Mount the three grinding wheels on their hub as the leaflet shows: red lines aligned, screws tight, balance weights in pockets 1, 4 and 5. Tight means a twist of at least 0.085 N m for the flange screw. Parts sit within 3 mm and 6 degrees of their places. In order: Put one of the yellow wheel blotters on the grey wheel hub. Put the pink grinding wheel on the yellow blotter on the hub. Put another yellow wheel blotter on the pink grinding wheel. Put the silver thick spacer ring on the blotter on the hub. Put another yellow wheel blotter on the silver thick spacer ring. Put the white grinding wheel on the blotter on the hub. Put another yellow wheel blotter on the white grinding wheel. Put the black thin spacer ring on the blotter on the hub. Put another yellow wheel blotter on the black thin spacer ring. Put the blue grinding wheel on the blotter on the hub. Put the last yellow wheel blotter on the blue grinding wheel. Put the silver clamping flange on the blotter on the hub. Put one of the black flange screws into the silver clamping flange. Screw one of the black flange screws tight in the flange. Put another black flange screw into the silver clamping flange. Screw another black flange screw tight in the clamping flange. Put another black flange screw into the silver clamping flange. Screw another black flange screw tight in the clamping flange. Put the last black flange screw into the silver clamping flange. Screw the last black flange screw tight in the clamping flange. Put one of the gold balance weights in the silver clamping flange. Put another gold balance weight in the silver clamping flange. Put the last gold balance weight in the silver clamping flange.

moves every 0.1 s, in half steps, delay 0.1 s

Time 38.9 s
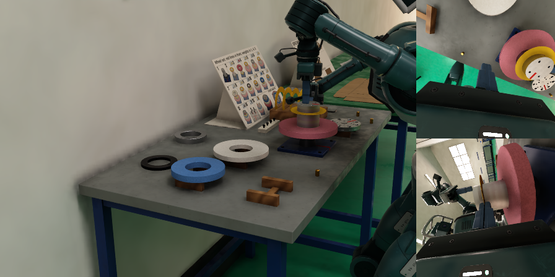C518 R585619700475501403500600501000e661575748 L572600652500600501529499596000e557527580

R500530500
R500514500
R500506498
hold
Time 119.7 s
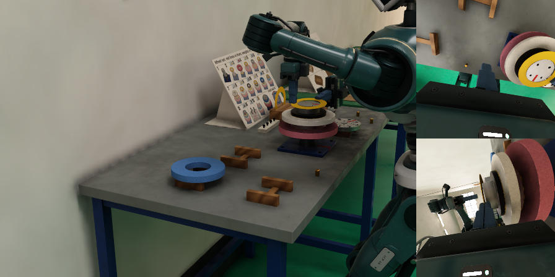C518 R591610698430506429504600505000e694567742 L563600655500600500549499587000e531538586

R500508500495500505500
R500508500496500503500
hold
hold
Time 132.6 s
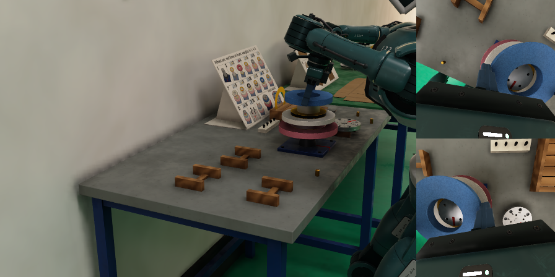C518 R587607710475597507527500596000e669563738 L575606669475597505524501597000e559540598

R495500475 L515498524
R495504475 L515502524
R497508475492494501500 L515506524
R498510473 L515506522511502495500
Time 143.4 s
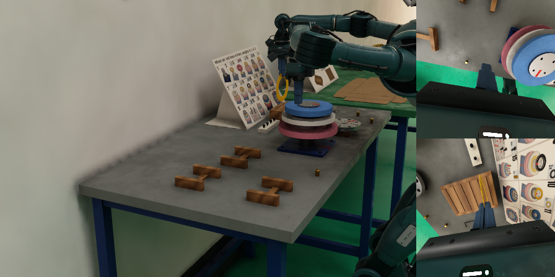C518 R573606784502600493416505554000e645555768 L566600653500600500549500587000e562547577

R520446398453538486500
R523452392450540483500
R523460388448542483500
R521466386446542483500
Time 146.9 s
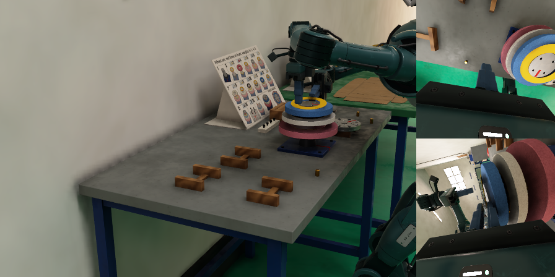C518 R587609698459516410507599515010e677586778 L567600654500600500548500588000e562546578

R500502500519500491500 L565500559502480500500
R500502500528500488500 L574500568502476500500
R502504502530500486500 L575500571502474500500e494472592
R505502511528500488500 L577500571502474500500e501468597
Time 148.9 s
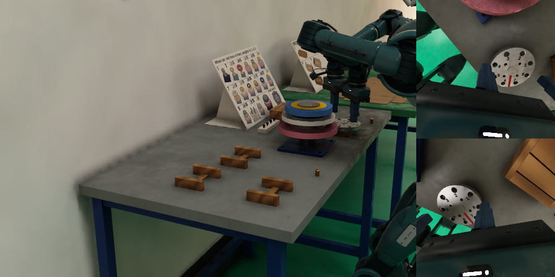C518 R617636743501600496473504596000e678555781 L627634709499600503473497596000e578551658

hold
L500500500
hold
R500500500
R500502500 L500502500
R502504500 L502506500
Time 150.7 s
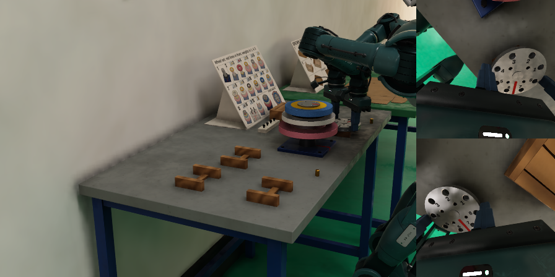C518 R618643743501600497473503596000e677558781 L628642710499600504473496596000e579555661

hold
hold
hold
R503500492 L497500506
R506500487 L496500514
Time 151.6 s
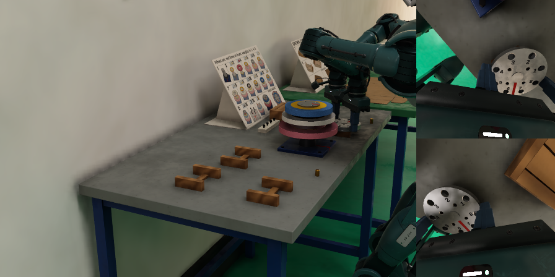C518 R619644743500600500474500596000e676559781 L628643710500600501473499596000e580556661

R504456468492504497500 L483454518508504501500
R499436464492508499500 L472432510508508501500
R494424457490512499500e495468495 L461418503510512501500
R490418452490516499500e489462492 L458412498510518501500
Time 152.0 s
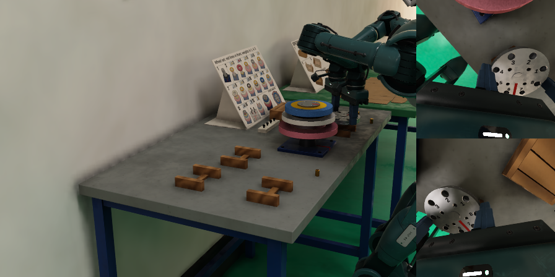C518 R618634741500600501478499598000e677556781 L626634709500600499478501598000e578553659

R489416450490520499500e483460490 L454410498510520501500
R487416448490520499500 L454410498508520499500
R485420446490520501500 L452414498510520499500
R481424443490522501500 L450420495510522499500
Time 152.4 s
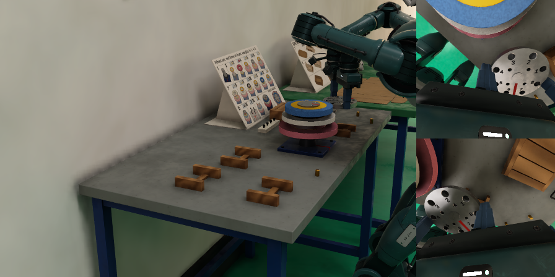C518 R614618736500600501493499600000e674548779 L617618703500600499493501600000e572544649

R480436439490524501500 L446432493510526499500
R476448436490526503500 L443444490510530499500
R471462430490530503500 L439458488510532499500
R465472427490534503500 L437470486510534497500
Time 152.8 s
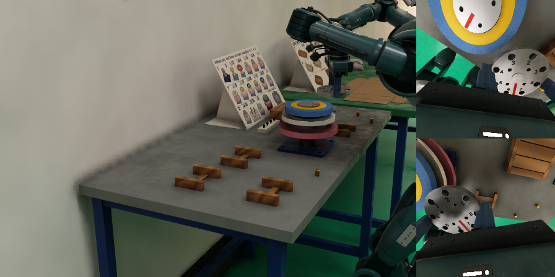C518 R610607729500600501513499599000e669541776 L606606696500600499512501599000e566539636

R462484420490536503500e443474470 L434480481510538497500
R459488418489538505500 L432486481510540497500
R457492415491538507500 L434490481508540497500
R455492417491538507500 L438492484509540495500
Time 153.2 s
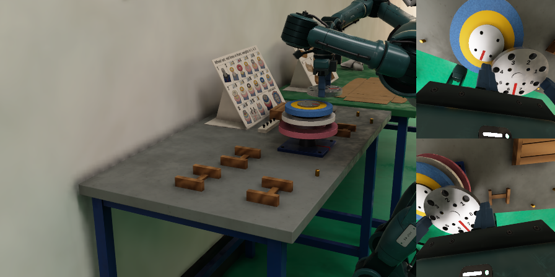C518 R604605718501600501539499592000e658536770 L590604687500600499538501593000e560541621

R454492419491536507500 L441494486509540495500
R452494421491534509500 L447494487509538495500
R455498429491530509500 L461500491509534495500
R462502440491524509500 L474506497509528495500
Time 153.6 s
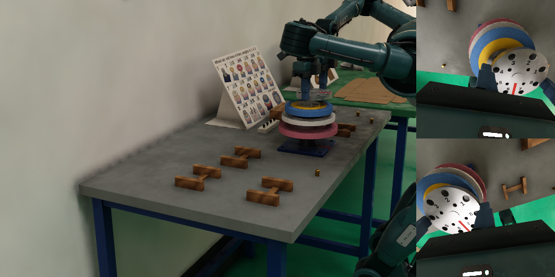C518 R597606706501600501562498579000e646534762 L576605680500600499561500580000e557545609

R470502454493516509500 L489506505509518495500
R475500464493510509500 L501502510507512495500
R479496473 L510498513507508495500
R481492479
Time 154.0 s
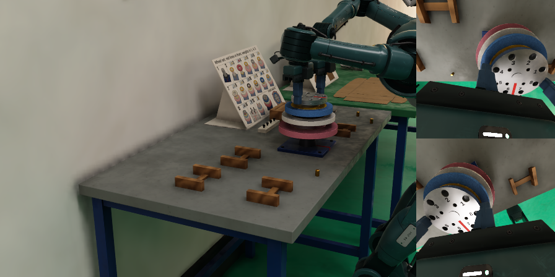C518 R594608701501600501570498571000e640534757 L570607678500600499569500573000e557548604

hold
hold
R483492479493500509500
R484496482492500511500 L520496519506502497500
R484498482 L520500519506504497500
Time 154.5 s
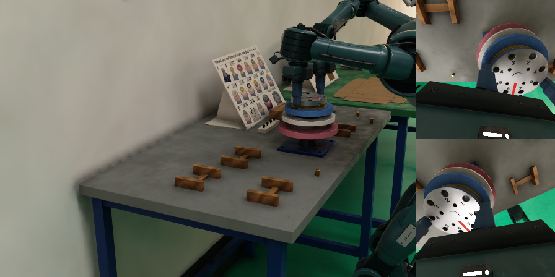C518 R594609701501600501570499571000e640534757 L570608678500600499569500572000e557548604

R484500482 L520502519506504497500
R482500481493500509500 L520504517
R482500481 L520504517
R482498481 L520502517
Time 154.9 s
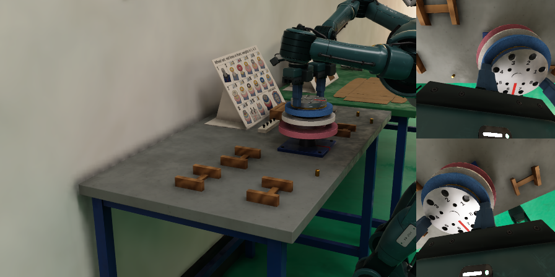C518 R594611701500600501571500571000e640535758 L570610678499600499570502572000e557548604

R482496481 L520500517
R482494481
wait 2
R486494484 L516496514
R489494488 L513494510
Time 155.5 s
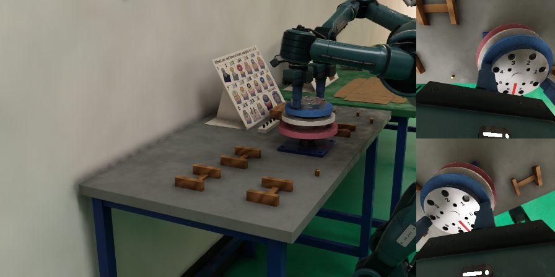C518 R594612701500600500571500571000e640535758 L570610678499600499570501572000e556549604

R497492496 L508492503
R502488502495498507500 L501486496
R502476514495492505500 L493472489504500497500
R499472526498482502500e526490516 L487466480502498498500
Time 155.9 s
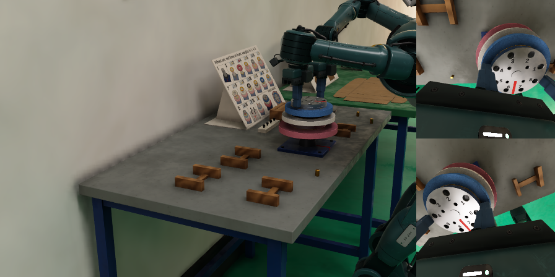C518 R595610702497600498570504572000e642535759 L570609677501600502570498571000e556549603

R487486539500470500500 L487474476500494500500
R477502547502460500500 L488486472500494500500
R468520554502450500500 L488498468500492500500
R464528560502444500522 L488504468500492500500e505498466
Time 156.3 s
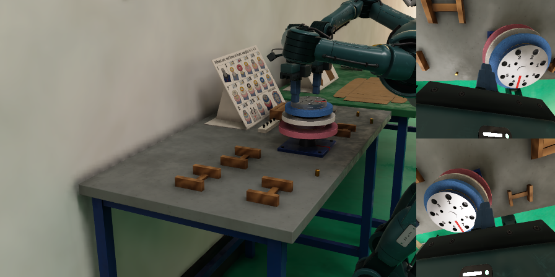C518 R591608710497600497551504586000e646536763 L567604672501600502568498574000e557548597

R461534563502442500500 L488508466498492500500
R461534563502440500500 L488508466498492500500
R461534563504440501500 L488508466498492500500
R461534561504440501500 L488508468498492500500
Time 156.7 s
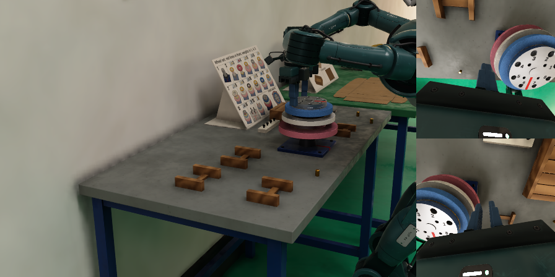C518 R583615723498600497511503599021e646544766 L565606665501600502563498578000e558548590

R461534561504440501500 L488506468500490500500
R459534563502442500500 L490506468500490500500
R459534563502442500500 L490508466500492500500
R461534561504440501500 L488508466498492500500
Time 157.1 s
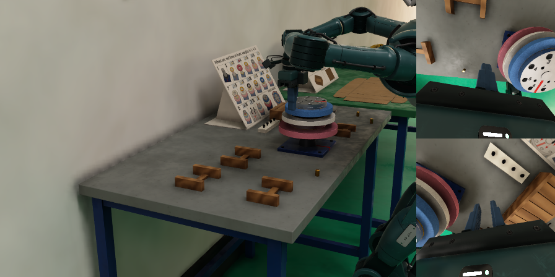C518 R575623736500600498469502595022e643551766 L562607658501600501558498582000e560550583

R461534561504440501500 L488508466498492500500
R461532561502440500500 L490508468498492502500
R461534561502442500500 L490508468500492502500
R464534558502444502500 L488506470500492500500
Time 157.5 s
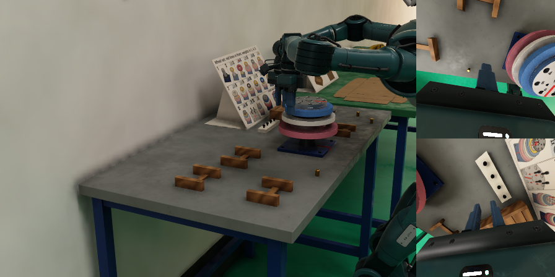C518 R566630749501600499432501573022e639558764 L560609651500600500553500585000e562551576

R470538546502454502500 L491506475500494500500
R477538535504466501500 L494504483498496500500
R487534518502480500500
R495524509 L498500498
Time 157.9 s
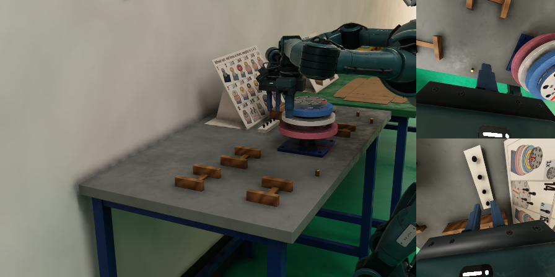C518 R561638758501600500414500550022e634565760 L558610646500600500549500587000e564553571

hold
hold
hold
R500500500
hold
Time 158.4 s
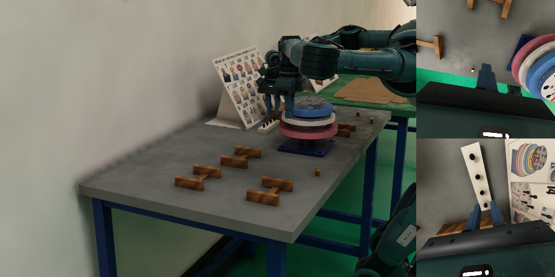C518 R560640758500600500413500549022e634567759 L558610646500600500549500587000e564553571

R500504500
R502508502
R503514504
R507518505
R507520505
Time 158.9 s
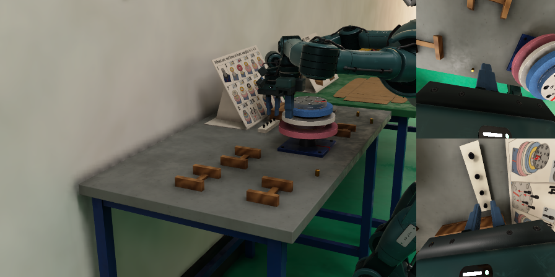C518 R561641759500600500413500549022e634567759 L558610646500600500549500587000e564553571

R507520507
R503516504
R504510503
R502504500
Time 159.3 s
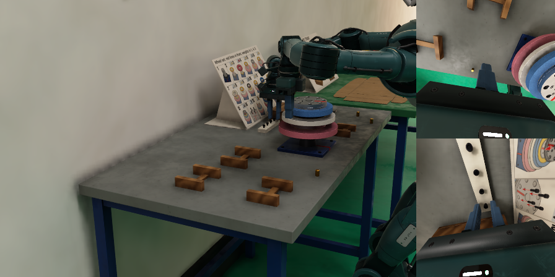C518 R562645760500600500413500549022e635569760 L558610646500600500549500587000e564553571

hold
hold
R500500500500500500478
hold
hold
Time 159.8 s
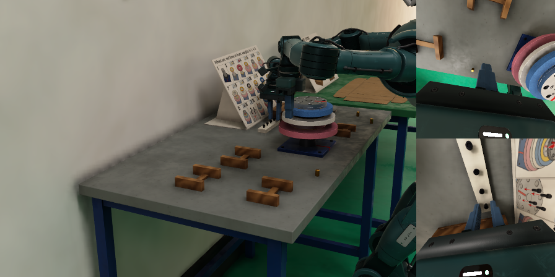C518 R562646760500600500413500549018e635570760 L558610646500600500549500587000e564553571

hold
hold
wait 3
R500494500
R500484498500498500500
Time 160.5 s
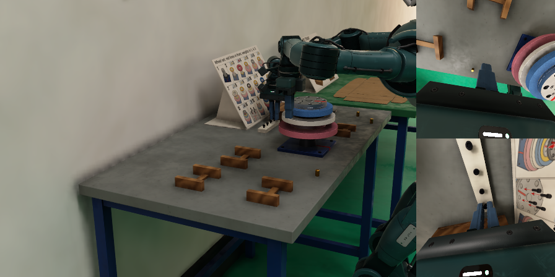C518 R562646760500600500413500549009e635570760 L558610646500600500549500587000e564553571

R501466494500492500500
R504450488500482500500
R505440474500464500500
R509436463500448500500e513456510
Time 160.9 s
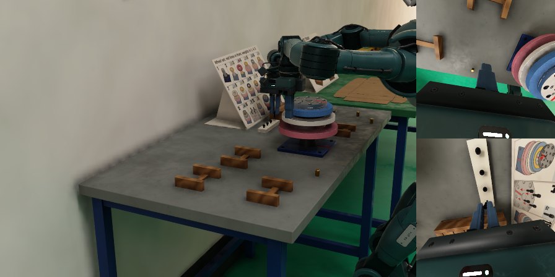C518 R563638758500600500409500541009e636566761 L558610646500600500549500587000e564553571

R512436455500436500500
R514436453500432498500
R513440451500432498500
R513442447500430498500
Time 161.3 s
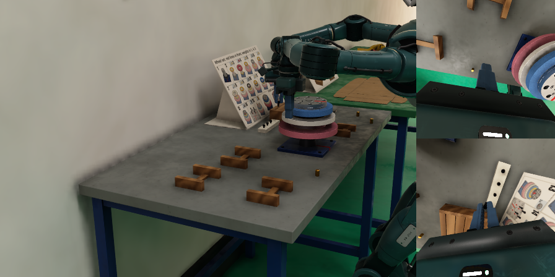C518 R565625749500600500400500496009e638558763 L558610646500600500549500587000e564553571

R513446445500430500500
R516452442500430500500
R516460438500432500500
R517466434500430498500
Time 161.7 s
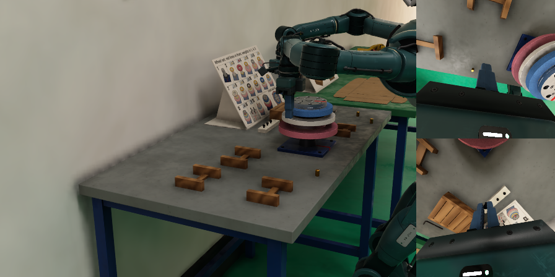C518 R569614737500600500415500447009e639552763 L558610646500600500549500587000e564553571

R517470432500430498500
R518474428500430500500e490480487
R520476426500432500500
R520476426500432498500
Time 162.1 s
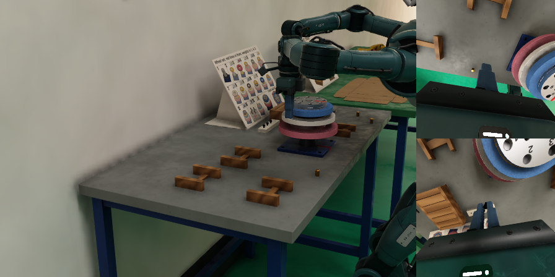C518 R572607723499600500452500413009e638549761 L558610646500600500549500587000e564553571

R520478426500432498500
R518476428500432500500
R520480430500434500500
R517482436500438500500
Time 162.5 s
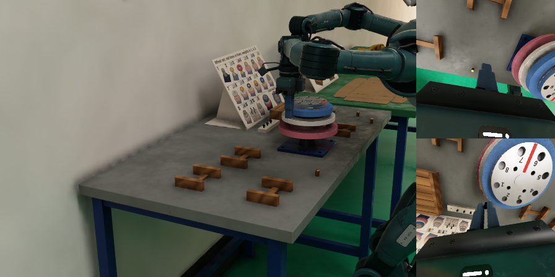C518 R577603708500600500499500400009e634546757 L558610646500600500549500587000e564553571

R513488445500448500500
R512496455500458500500
R511504465500468500500
R507510477500478500500
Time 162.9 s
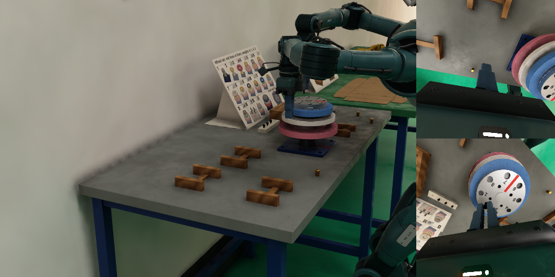C518 R580601697500600500535501406009e631545753 L558610646500600500549500587000e564553571

R502510488498488500500
R501510496
hold
R500504500
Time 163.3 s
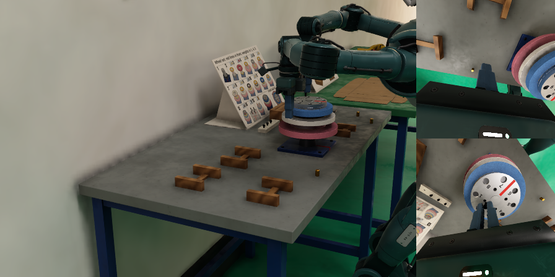C518 R580603694500600500542500409009e630547752 L558610646500600500549500587000e564553571

hold
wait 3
R500502502
R499504504
R499506504
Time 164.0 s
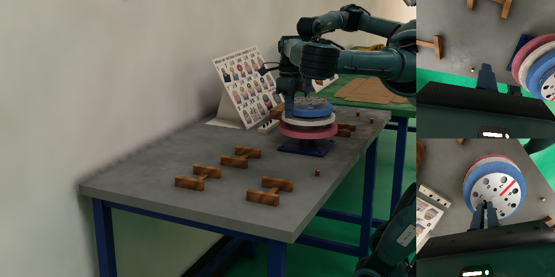C518 R580603695500600500542500409009e630547752 L558610646500600500549500587000e564553571

R499508504
R500510502502500500500
R500510500
R500510498
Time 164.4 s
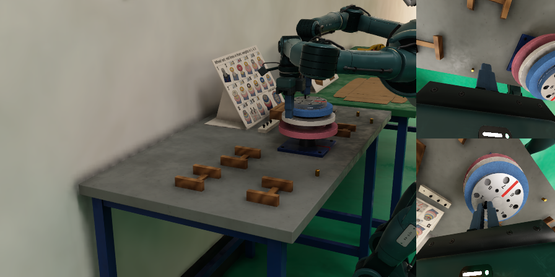C518 R580605695500600500542500409009e630548753 L558610646500600500549500587000e564553571

R502510500
R502510500
R500508500
R498508500e500496498
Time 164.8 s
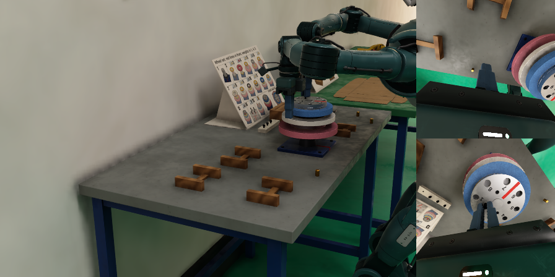C518 R580607695500600500542501409009e630549753 L558610646500600500549500587000e564553571

hold
hold
hold
hold
R500502500500522500500
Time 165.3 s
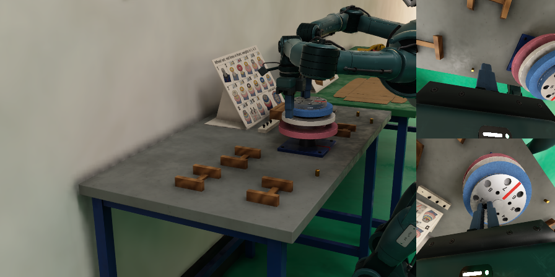C518 R580608695500600500542500409009e630548752 L558610646500600500549500587000e564553571

R500502500498550500500
R500502500498580500500
R500502500498602500500
R500500500500614500500
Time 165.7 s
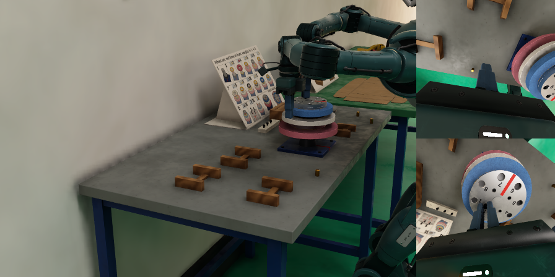C518 R580608695500600500510500401009e630548752 L558610646500600500549500587000e564553571

R500500500500616500500e501480494
R500500500498614500500
R500500500498616500500
R500500500500616500500
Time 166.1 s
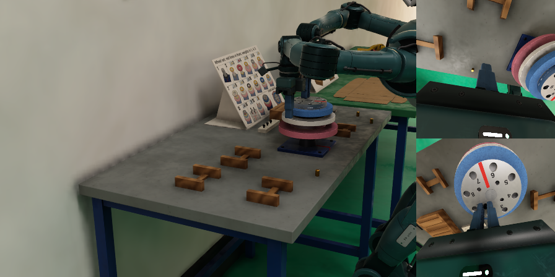C518 R580608695500600500434500425009e630544752 L558610646500600500549500587000e564553571

R500500500500616500500e503478494
R500500500500614502500
R500500500500616502500
R500500500498614500500
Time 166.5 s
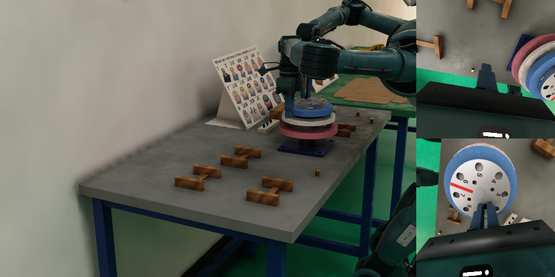C518 R580608695500600500400500499009e630541750 L558610646500600500549500587000e564553571

R498500500498616500500e503478490
R498500500500616500500
R498500500500616502500
R498500500500614502500
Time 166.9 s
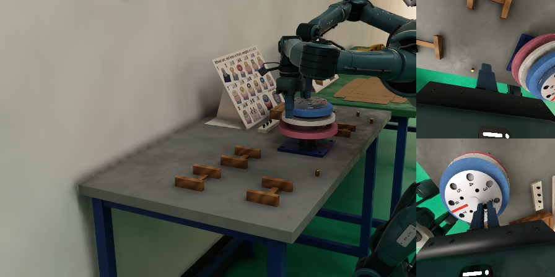C518 R580608695500600500432500573009e631536749 L559610646500600500549500587000e564553571

R498500500500614502500 L500500500
R498500500500616500500e504470484
R498500500498616500500
R498498500498616502500
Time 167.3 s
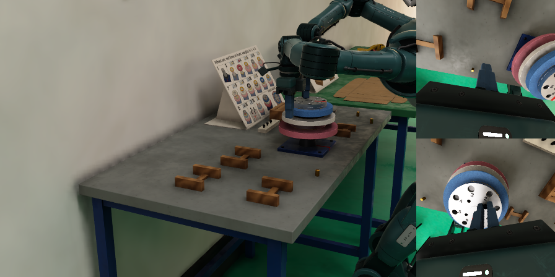C518 R580608695500600500508500600009e632532746 L559610646500600500549500587000e564553571

R498498500500616502500
R498498498500616500500
R498498498498616500500e506466473
R498498498498614502500
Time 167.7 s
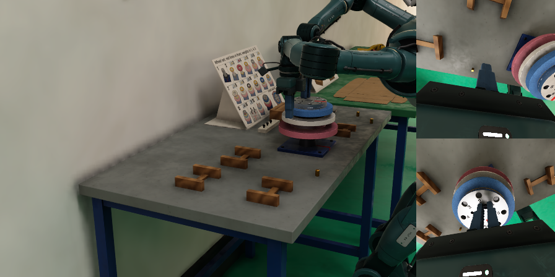C518 R580608695500600500580500560009e633526743 L559610646500600500549500587000e564553571

R498498498500610502500
R498498498500592500500
R498498498498568500500
R498498498498538500500
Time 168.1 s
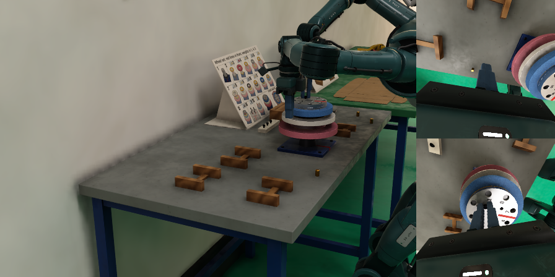C518 R580608695500600501599500488009e634520737 L558610646500600500549500587000e564553571

hold
hold
R498498498500476500510
R498498498500450500509
